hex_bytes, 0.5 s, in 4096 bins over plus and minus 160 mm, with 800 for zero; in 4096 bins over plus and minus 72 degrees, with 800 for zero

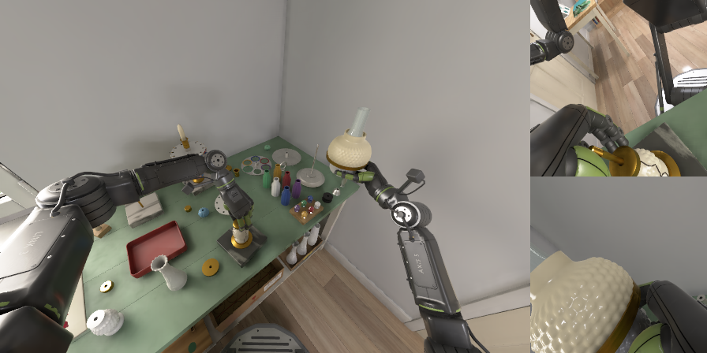R 258 375 452, -82 11 57, 57 0 82, 72, tips 15 5 124, 23 91 125, 5 93 125, -10 43 56, -22 41 51. L -91 525 331, 1 100 -1, -70 1 71, 34, tips 15 -21 125, 24 -70 126, 6 -70 126, -10 -40 66, -22 -39 60. Base. Head 1 43. Camera 666, 0 68 73, 100 0 0

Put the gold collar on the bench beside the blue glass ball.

8008008008008008006938008008008008008008008008008008008008008008008007FB698800800800D2B80C7527CD7F484C7E180083C7DC8018017B580E8007CD800800800800800
